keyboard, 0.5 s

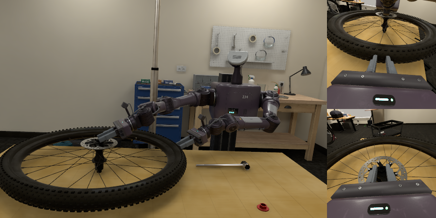R -243 340 1009, -85 40 -34, -37 -1 93, 25. L 102 403 1147, -84 37 -38, -42 0 91, 25. Camera 491, 1 20 98, 100 -5 0

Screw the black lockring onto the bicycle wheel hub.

R> q14 z6 L> d1 s1
